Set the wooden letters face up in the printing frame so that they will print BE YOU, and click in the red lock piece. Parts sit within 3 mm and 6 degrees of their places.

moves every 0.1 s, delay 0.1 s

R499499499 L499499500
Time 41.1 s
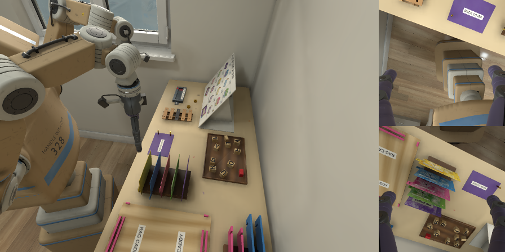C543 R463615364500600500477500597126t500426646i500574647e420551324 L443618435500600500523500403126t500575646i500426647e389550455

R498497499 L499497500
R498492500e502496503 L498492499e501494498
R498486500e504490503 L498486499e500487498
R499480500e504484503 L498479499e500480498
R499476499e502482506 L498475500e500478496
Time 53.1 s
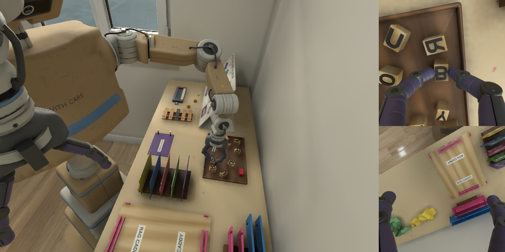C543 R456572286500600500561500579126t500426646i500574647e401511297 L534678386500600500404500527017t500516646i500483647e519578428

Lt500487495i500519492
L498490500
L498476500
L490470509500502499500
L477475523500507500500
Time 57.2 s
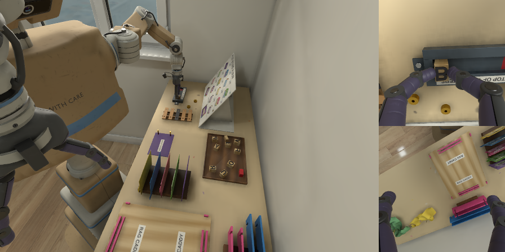C543 R455572286500600500561500579126t500426646i500574647e401512297 L489676508502600501514499599014t500515646i500484646e448569497

L498501498
L498499498
hold
hold
Li500516494
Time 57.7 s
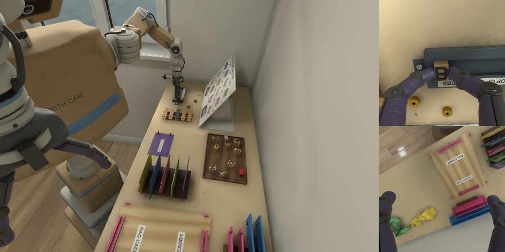C543 R455572286500600500561500579126t500426646i500574647e401512297 L489677507502600501515499599014t500516646i500484646e448570497

Lt500495498i500507498
Lt500501500i500499500
Lt500503500i500498500
Lt500504500i500496500
Lt500510500i500491500
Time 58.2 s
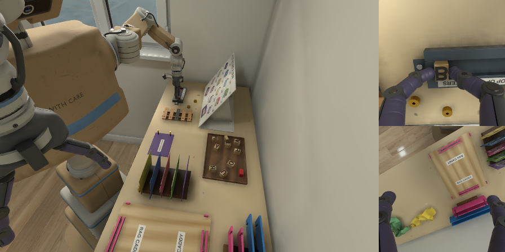C543 R455572286500600500561500579126t500426646i500574647e401512297 L489677507502600501515499599018t500517646i500482647e448570497

hold
hold
hold
hold
hold
L499489499500499500500e497498500
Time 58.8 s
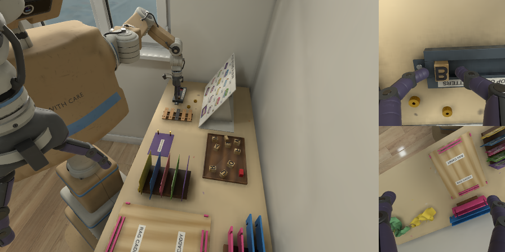C543 R455572286500600500561500579126t500426646i500574647e401512297 L489677507502600501515499599037t500527646i500474647e448570497

L500475498
L508472486500496500500
L519481470500492500500
L528489455500487500500
L528495447500483501500e530511497
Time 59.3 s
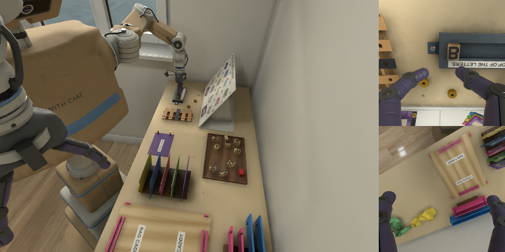C543 R455572286500600500561500579126t500426646i500574647e401512297 L495668499502600501506499600037t500527646i500474647e448566497

L523498440499480501500e533514495
L517499436499478500500e535513493
L509498436499476500500e536510491
L503498436500475500500e541508487
L500498435499473500500e545507482
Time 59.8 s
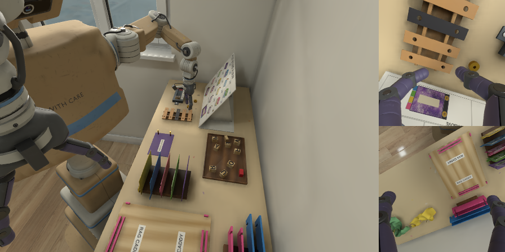C543 R456572286500600500561500579126t500426646i500574647e401511296 L506668469502600502469499595037t500527646i500474647e464571494

L500498434499472500500
L503499434499472501500
L507499436499472501500
L516498438499472501500
L526498444499473500500
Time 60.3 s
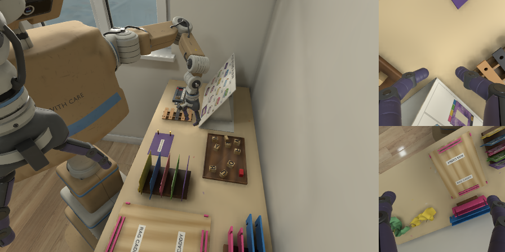C543 R456572286500600500561500579126t500426646i500574647e401512297 L510668435500600502429499571037t500527646i500473647e492573481

L537498452499475500500
L545498463499477500500e527496459
L548498473499480499500e521496463
L548498481499483499500e516497468
L544498486499486499500
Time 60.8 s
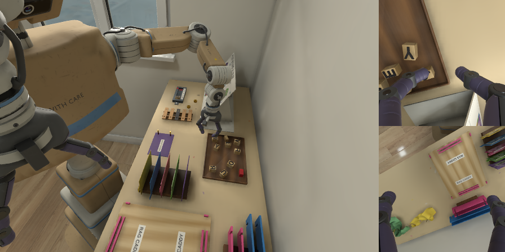C543 R456572286500600500561500579126t500426646i500574647e401511297 L532668416499600501407499537037t500527646i500473647e511572459

L541498490499488499500
L536498492500490499500
L531500494500493499500
L522503495500495499500
L513508498500497499500
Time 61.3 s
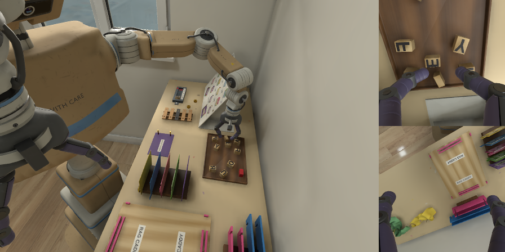C543 R456572286500600500561500579126t500426646i500574647e401511297 L552668412499600500402499519037t500527646i500473647e516573445

L505507500500498499500
hold
L498499500
hold
hold
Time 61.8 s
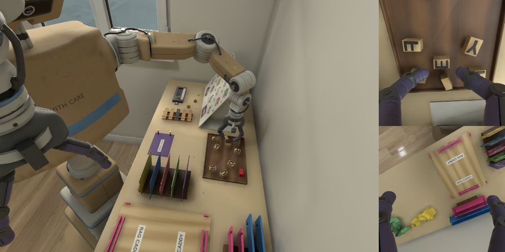C543 R456572286500600500561500579126t500426646i500574647e401511297 L554671412500600500401500517037t500527646i500473647e517575441

hold
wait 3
L498506500
L498514499
L498517499
L498513500500501499500
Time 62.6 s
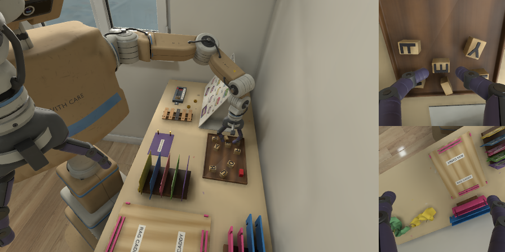C543 R456572286500600500561500579126t500426646i500574647e401511297 L554675412499600500401499517037t500527646i500473647e517577440

L498507500
hold
hold
hold
Lt500496500i500505500
hold
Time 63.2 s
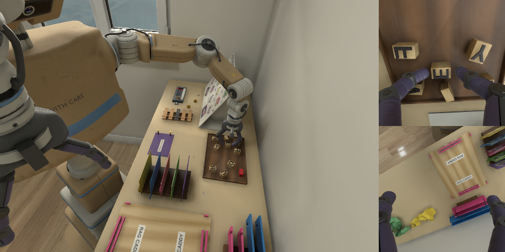C543 R456572286500600500561500579126t500426646i500574647e401511297 L554678411500600500402500518037t500527646i500474647e517579439

Lt500496500i500505500
Lt500496500i500505500
Lt500496500i500505500
Lt500496500i500505500
Lt500496499i500507498
Lt500492497i500514495
Lt500487495i500520492
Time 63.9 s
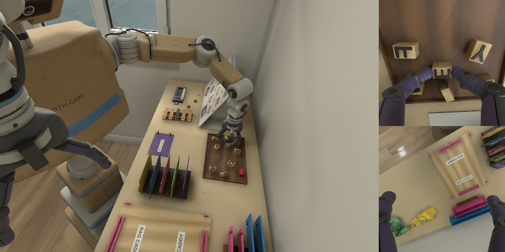C543 R456572286500600500561500579126t500426646i500574647e401511297 L554678411500600500402500518023t500521646i500481647e517579439

Li500519492
L498490500t500487495i500520492
L498476500
L487470503500505500500
L469474507500513500500e495484527
L451484513500523500500e489486537
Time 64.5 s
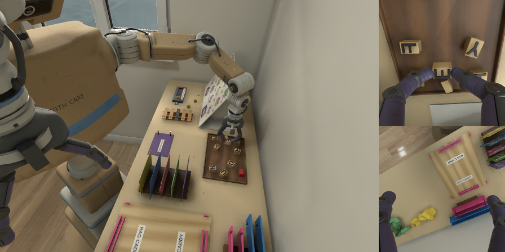C543 R456572286499600500561500579126t500426646i500574647e401511297 L553671412500600500402500520022t500520646i500481646e517575443

L440492516500532500500e487494538
L436497521501538501500
L438499526501542501500
L444499534500545501500
L452499542500546501500
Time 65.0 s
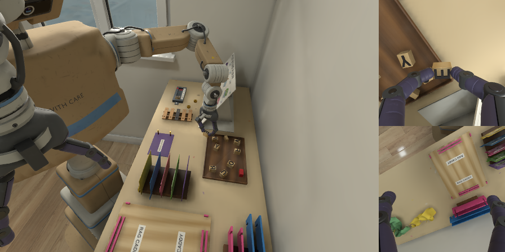C543 R455572286499600500561500579126t500426646i500574647e401511297 L524667420501600500428501569022t500520646i500481646e508572464

L463499549500547501500
L475499553500547501500
L485499555501547501500
L492499555501547500500e453501530
L497499555500547500500e457496524
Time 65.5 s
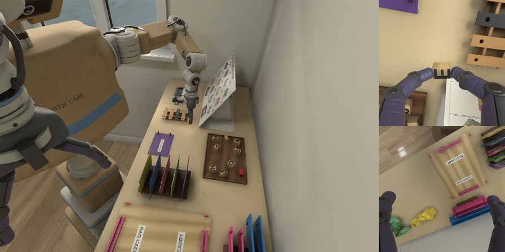C543 R455572287500600500561500579126t500426646i500574647e401512297 L507668444500600499502501600022t500520646i500481646e485573486

L500499558500548500500
L500498559501548499500
L499498560501548499500
L496498560501546499500
L491498560500544499500e481490504
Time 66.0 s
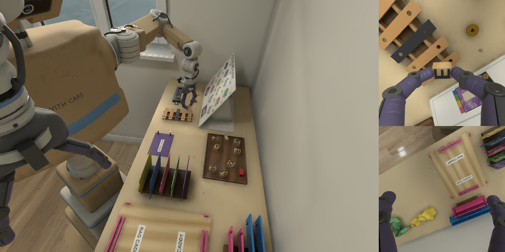C543 R455572287500600500561500579126t500426646i500574647e401511297 L506668474500600499575501566022t500520646i500481646e465569494

L486498556500539499500e483491503
L482498552501534499500e483490503
L479498546501529499500e486491502
L479498539501524500500
L479502533501518500500
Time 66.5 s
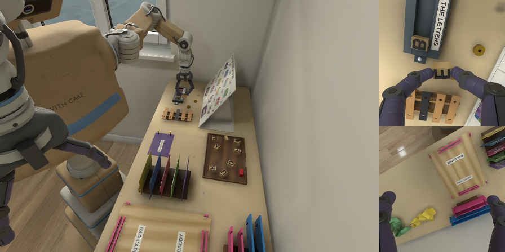C543 R455572287500600500561500579126t500426646i500574647e401511296 L498667502500600499600500507022t500520646i500481646e455564496

L481506527501513500500
L487511516500508499500
L493514505
L497512498500501500500
hold
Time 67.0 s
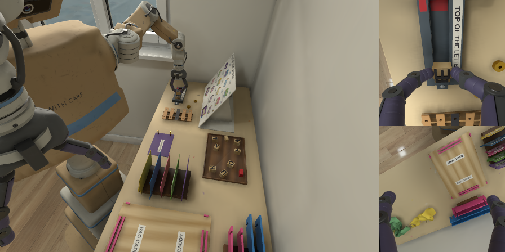C543 R455572287500600500561500579126t500426646i500574647e401511296 L490672513500600499599500486022t500520646i500481646e453564496

hold
hold
hold
L499499500501500500500
L499501500502501500500
L499502500502501499500
